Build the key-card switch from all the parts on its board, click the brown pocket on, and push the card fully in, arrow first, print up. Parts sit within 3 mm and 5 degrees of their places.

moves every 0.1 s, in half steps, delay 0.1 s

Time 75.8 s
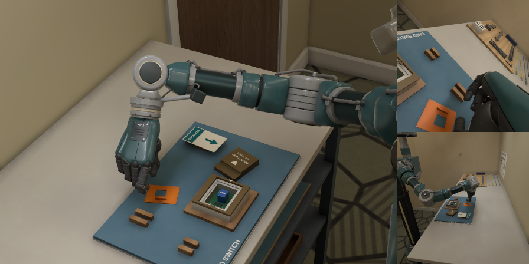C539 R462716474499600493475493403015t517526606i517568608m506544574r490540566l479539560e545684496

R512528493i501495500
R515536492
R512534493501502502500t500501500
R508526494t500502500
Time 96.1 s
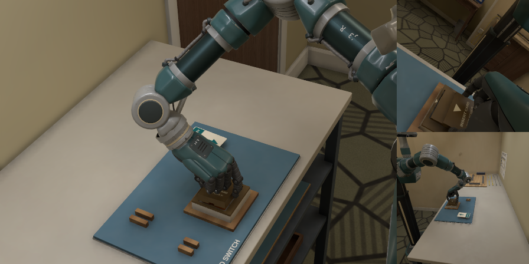C539 R498714469509599505587494451036t515512624i515581625m507545563r490543556l478542551e532620494

R502506494518500503500e491500494
R502504492514500502500
hold
hold
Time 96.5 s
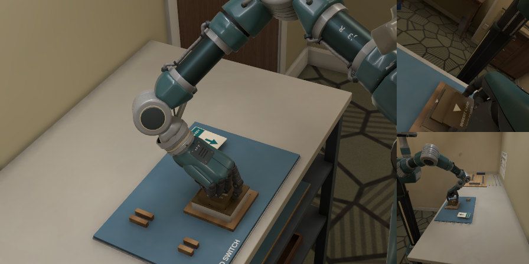C539 R498715469508599514587500450036t515512624i515581625m507545563r490543556l478542551e531620493

hold
Rt500512499i501488499
Rt501500500i500500501
Rt500499500i500501500
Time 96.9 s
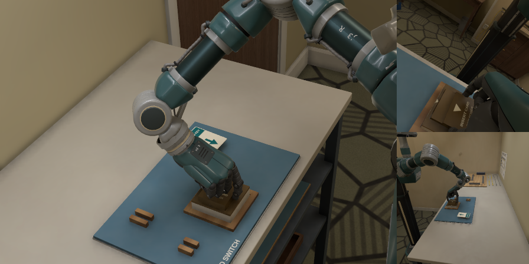C539 R498715469508599514587500450037t515512624i514582625m507545563r490543556l478542551e531620493

Rt500498500i500501500
Rt500498500i500501500
Rt500498500i500502500
Rt500496500i500505500m500499504r500498503l500499503
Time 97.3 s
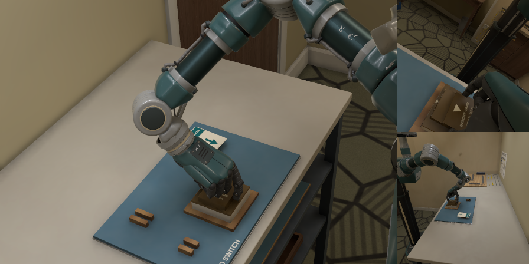C539 R498715469508599514587500450041t515509624i514584626m507545563r490543556l478542551e531620493

Ri501503500m500498507r500499503
Rt500498500m500498507r500498507l501498506
Rm500499507r500500504l500499503
R501494498r500500504l500500503
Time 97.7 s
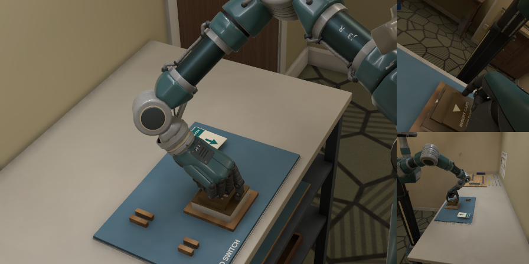C539 R498715469508599514587500450044t515506624i515587626m507543570r490541561l478540555e531620493

R501486498m500501503r500500502l500500502
R508478494r500500502
R518472488502500501500m500500501
R530478481r500499501l501500501
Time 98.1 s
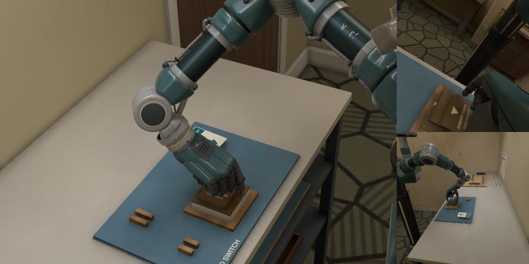C539 R498712468508599514587500450045t515506624i515587626m507544574r490541564l478540558e532619493

R539492477r500499501
R537502479r500499501
R528504483499502502500l500499501
R515502490r500500501
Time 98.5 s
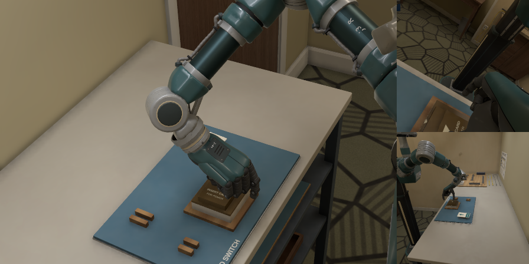C539 R505710464508599514587500450044t515506624i515587626m507543574r490540565l479540559e536616495

R508500494500500500500
hold
hold
hold
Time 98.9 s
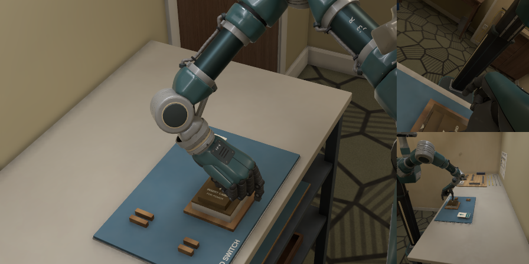C539 R507710463508599514587501450044t515506624i515587626m507543574r490540566l478539559e537616495

R502502499
R502506499
R501510498
R501512498
R501512498
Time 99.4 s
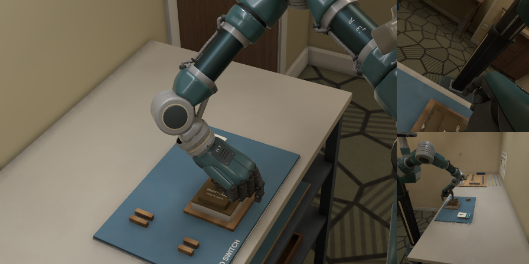C539 R507712464508599514587500450044t515506624i515587626m507543574r490540566l478539559e536616495

R502512499
R502516499
R502522501
R502524501
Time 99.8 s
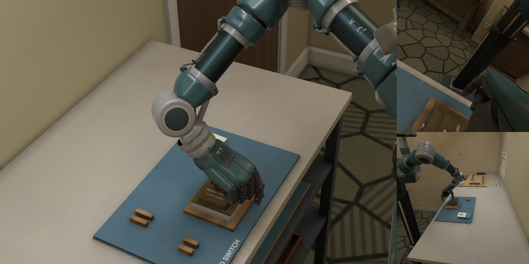C539 R507712463506599515587502450045t516506624i515587626m507543574r490540566l478539559e536617495

R502528501t498501501
R502532501
R501536502t496501501
R498502501500500500500
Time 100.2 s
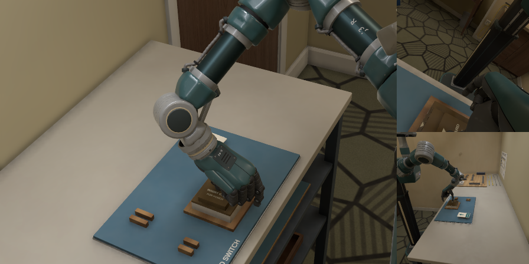C539 R506713463504599516587505450045t518506624i515587626m507543574r490540566l478539559e536617495

Rt494502501
Rt496501500
R502502494t500500499
hold
